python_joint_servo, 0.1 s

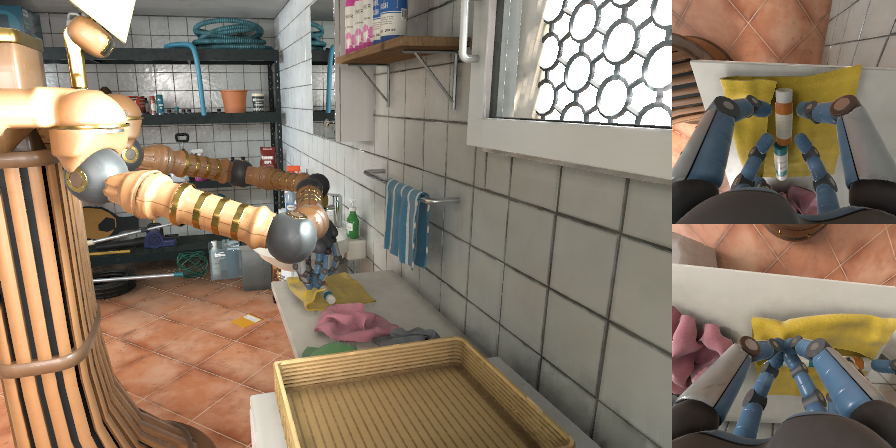R joints 34 74 -91 109 75 -94 29, 609 -54 68, 0 0 -100, 68 73 0, 2, tips 0 -11 179, 9 0 178, -1 11 178, -13 3 180. L joints 33 76 -91 100 75 -92 -69, 670 82 60, 0 1 -100, 72 69 0, 55, tips 0 38 179, 38 0 178, 0 -37 179, -37 0 179. Torso joints 280. Base. Camera 264 -1393 611, 29 92 -25, 95 -31 -1
right.servo_j([0.586, 1.299, -1.594, 1.909, 1.304, -1.634, 0.499])
right.gripper.move(0.002)
right.move_thumb(0.000, -0.011, 0.179)
right.move_index(0.009, 0.000, 0.178)
right.move_middle(-0.001, 0.011, 0.178)
right.move_ring(-0.013, 0.003, 0.180)
left.servo_j([0.581, 1.319, -1.589, 1.746, 1.313, -1.601, -1.211])
left.gripper.move(0.055)
left.move_thumb(0.000, 0.038, 0.179)
left.move_index(0.038, 0.000, 0.178)
left.move_middle(0.000, -0.037, 0.179)
left.move_ring(-0.037, 0.000, 0.179)
torso.move(0.280)
base.move(0.000, 0.000, 0.000)

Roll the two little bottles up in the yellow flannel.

right.gripper.move(0.000)
right.move_thumb(0.000, 0.004, 0.169)
right.move_index(-0.013, 0.000, 0.164)
right.move_middle(0.000, -0.009, 0.165)
right.move_ring(0.011, 0.000, 0.165)
left.servo_j([0.598, 1.318, -1.587, 1.773, 1.314, -1.610, -1.185])
left.gripper.move(0.056)
left.move_middle(0.001, -0.038, 0.179)
left.move_ring(-0.038, 0.000, 0.179)
